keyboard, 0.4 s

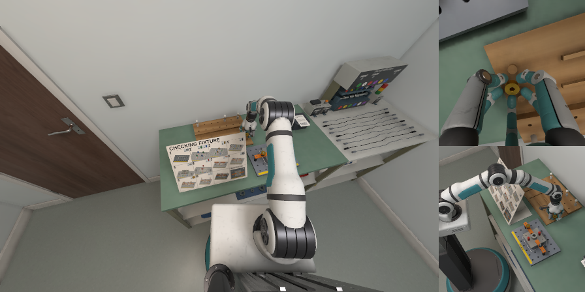R 207 833 712, 0 100 0, -56 0 83, 35, tips 0 -25 147, 24 -8 147, 15 21 147, -15 21 147, -25 -8 147. Base. Camera 861, 0 81 59, 100 0 0

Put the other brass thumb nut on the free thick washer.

> x24 thumb 0 6 -2 index -7 2 -3 middle -4 -6 -3 ring 4 -5 -3 little 7 2 -3
